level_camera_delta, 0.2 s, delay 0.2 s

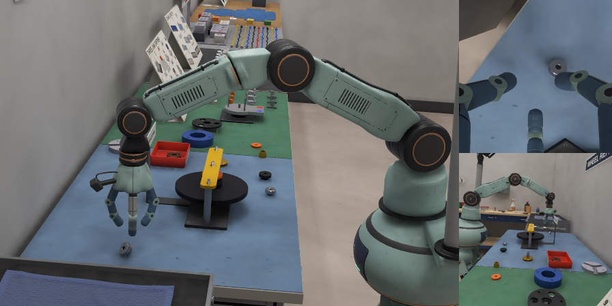R -178 690 1332, 0 100 0, -15 0 99, 47, tips 0 -31 146, 27 16 146, -27 16 146. Base. Camera 1648, 2 36 93, 100 -6 0

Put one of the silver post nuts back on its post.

R475526520500584500501t500500500i500500500m500500500 B500500500
